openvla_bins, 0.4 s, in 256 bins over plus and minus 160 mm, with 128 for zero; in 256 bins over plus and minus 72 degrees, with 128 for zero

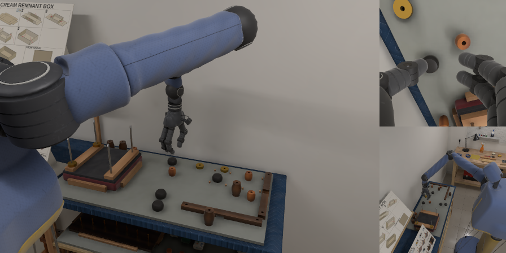R -68 89 1408, -2 91 41, -61 31 -72, 44, tips 0 -34 176, 15 32 178, -15 33 178. Base. Camera 801, 1 -91 -41

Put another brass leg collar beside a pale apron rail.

202 142 150 127 135 131 74 128 128 128 128 128 128 128 128 128 128 128 128
